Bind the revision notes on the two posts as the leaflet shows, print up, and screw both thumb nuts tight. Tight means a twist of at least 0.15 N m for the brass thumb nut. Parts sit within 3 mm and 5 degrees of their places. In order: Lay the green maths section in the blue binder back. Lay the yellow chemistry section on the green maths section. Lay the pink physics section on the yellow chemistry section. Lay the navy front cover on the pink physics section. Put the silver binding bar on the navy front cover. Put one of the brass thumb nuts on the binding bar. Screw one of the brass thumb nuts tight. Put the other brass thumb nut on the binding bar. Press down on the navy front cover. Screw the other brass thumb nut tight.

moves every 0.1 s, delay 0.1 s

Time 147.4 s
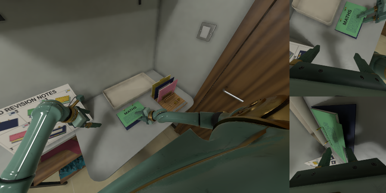C549 R487660342425559529540576449042e588596302 L429625318527590534575502434110e406596230 E469550

R510489490494499495500
R508483497
R507479503
R508477508502498499500
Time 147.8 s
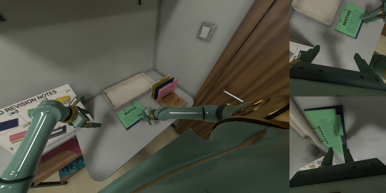C549 R492656338431569522547566441030e593590307 L429625318527590534575502434110e406596230 E469550

R509476512504496497500
R510476515507493494500
R511476518510490492500
R512476520513487489500
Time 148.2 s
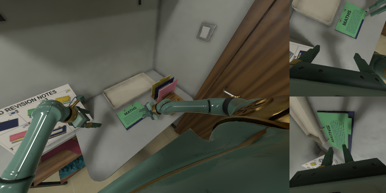C549 R496647342433571522553567447030e597582312 L429625318527590534575502434110e406596230 E469550

R513476521516483485500
R514477523518479482500
R514478525519475480500
R514479526518473479500
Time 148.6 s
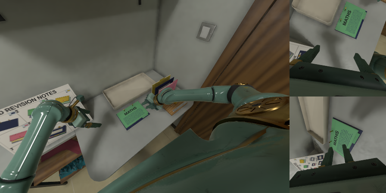C549 R502637352443578524576562478030e598571320 L429625318527590534575502434110e406596230 E469550

R515479526517472478500
R516481527516471477500
R516482527515470477500
R515483527513469477500
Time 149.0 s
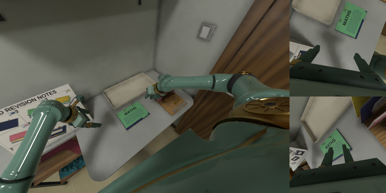C549 R508628363459588526590534526030e596563326 L429625318527590534575502434110e406596230 E469550

R515484528511469477500
R515486527509469477500
R515487527508468477500
R515488527506467477500
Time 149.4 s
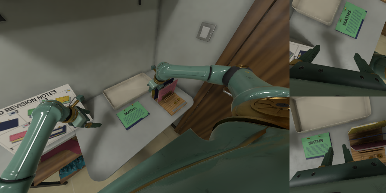C549 R515621374478594527573498568030e591559330 L429625318527590534575502434110e406596230 E469550

R516490527504468476500
R515491527502468476500
R514492526500467477500
R514493525498467477500
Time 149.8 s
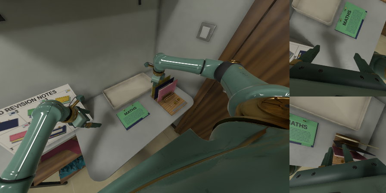C549 R521617386498596527528475593030e584557335 L429625318527590534575502434110e406596230 E469550

R515495524497468477500
R514496523496469479500
R512497522495472481500
R511498520494476483500
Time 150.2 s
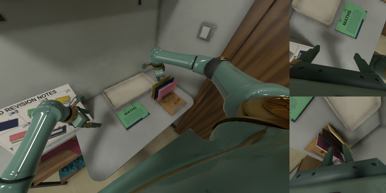C549 R527615397517595525474479594030e574556339 L429625318527590534575502434110e406596230 E469550

R510499518495481485500
R509501516496485489500
R507503513497489493500
R505505510498493495500
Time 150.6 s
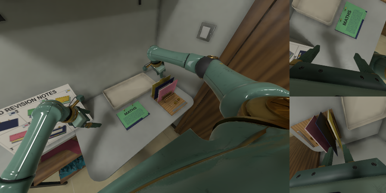C549 R532614405529592524444496583030e566556341 L429625318527590534575502434110e406596230 E469550

R503507506
R502508502
R501508500
R500506500
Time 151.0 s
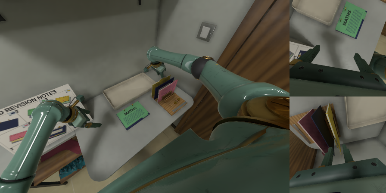C549 R533617408532592524439500579030e562557341 L429625318527590534575502434110e406596230 E469550

R500503500
hold
hold
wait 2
R502515498500498500500
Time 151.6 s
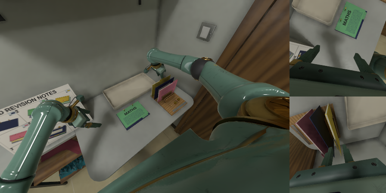C549 R533619408532591525439500580030e562558341 L429625318527590534575502434110e406596230 E469550

R504530497
R504536498
R503531500500499500500
R502521500
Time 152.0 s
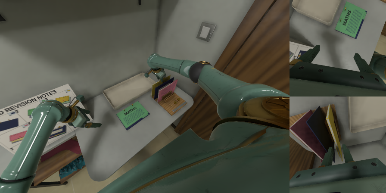C549 R534629408532592525438500579030e561562339 L429625318527590534575502434110e406596230 E469550

R501510500
R500503500501500500500
R500501499
hold
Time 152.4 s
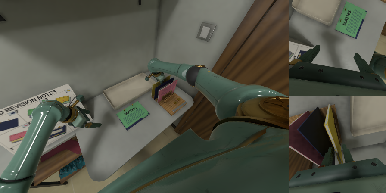C549 R535635408532591525438500578030e559565339 L429625318527590534575502434110e406596230 E469550

R500499499500500500470
hold
hold
R501500500
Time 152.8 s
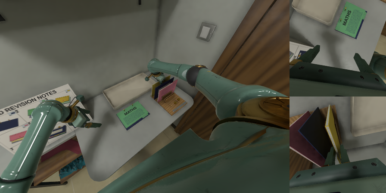C549 R535635408532591526437500578005e559565339 L429625318527590534575502434110e406596230 E469550

hold
hold
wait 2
R501490500
R501479500
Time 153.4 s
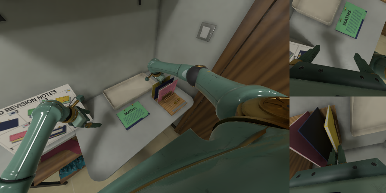C549 R535635408532591526438500578005e559565339 L429625318527590534575502434110e406596230 E469550

R500466500e511483505
R499458500
R499456500
R498458499
